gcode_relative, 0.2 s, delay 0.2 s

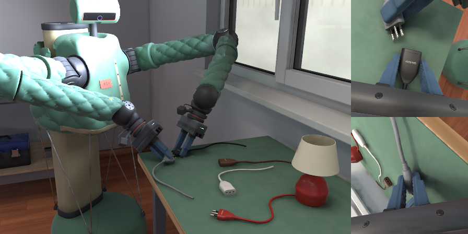R 673 -339 843, 76 11 -64, -64 2 -77, 13. L 676 -258 835, -25 -42 -87, -86 50 1, 34. Camera 1217 -1206 1306, -48 82 -30, 86 51 0

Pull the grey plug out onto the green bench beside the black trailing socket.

T1 G91 G1 X-0.5 Y0.0 Z0.9 A-0.2 B0.2 C0.1 S27.0
T2 G91 G1 X0.1 Y1.1 Z1.5 A0.0 B0.0 C0.0 S53.2
